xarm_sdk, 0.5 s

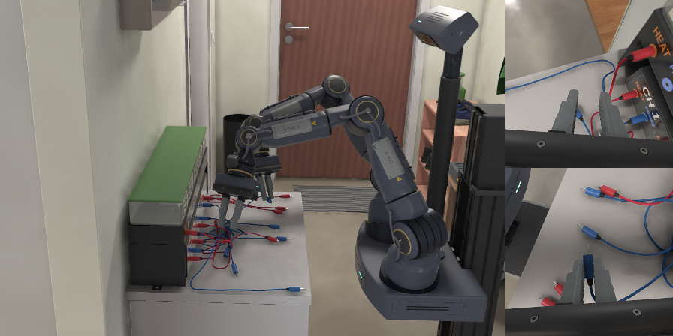R 451 -114 77, -22 53 -82, 93 38 -1, 11. L 555 219 143, 22 53 -82, 93 -38 0, 24. Base. Camera 471 1699 858, 1 -93 -36, -100 -2 1
right.set_servo_cartesian([450.9, -113.8, 76.7, -179.6, -35.4, 111.8])
right.set_gripper_position(82)
left.set_servo_cartesian([555.2, 218.8, 142.7, 179.9, -34.7, 67.7])
left.set_gripper_position(187)
base.move(0.0, 0.0, 0.0)

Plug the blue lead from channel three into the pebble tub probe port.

right.set_servo_cartesian([506.4, -162.3, 77.0, -179.7, -35.1, 61.0])
right.set_gripper_position(2)
left.set_servo_cartesian([535.9, 207.3, 56.9, 180.0, -34.9, 101.0])
base.move(-0.1, 0.0, 0.0)
